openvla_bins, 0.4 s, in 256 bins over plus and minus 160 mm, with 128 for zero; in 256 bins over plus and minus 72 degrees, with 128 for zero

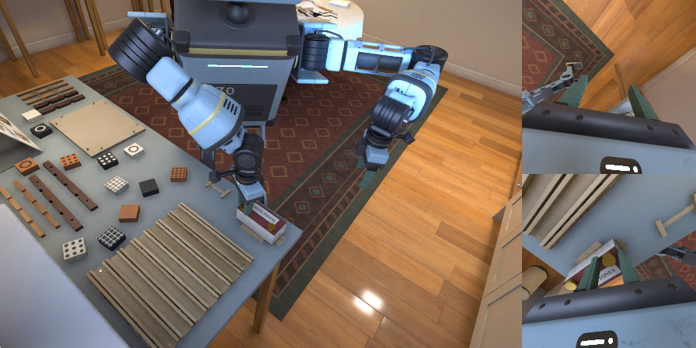R -47 90 885, -9 69 72, -43 -67 60, 34. L 294 0 889, -8 70 71, -13 70 -71, 73. Base. Camera 767, 8 -70 -71

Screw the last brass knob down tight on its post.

129 128 128 132 98 97 78 128 128 128 128 128 128 169 128 128 128
